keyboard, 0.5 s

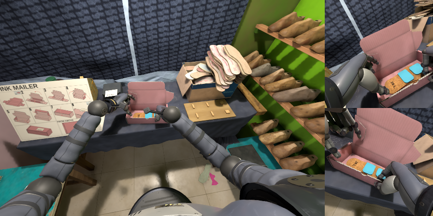R -36 585 409, -30 95 0, -2 -1 100, 0, tips 16 39 123, 17 49 124, 7 45 63, -10 42 56, -22 41 51. L -175 529 462, 34 91 23, -8 27 -96, 59, tips 15 5 124, 16 -95 126, 6 -43 74, -10 -40 66, -21 -39 59. Base. Head -10 50. Camera 1377, 0 76 65, 100 0 0

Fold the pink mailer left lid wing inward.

L> a11 r5 s23 k4 e2 j4 z5 index -1 -2 -1
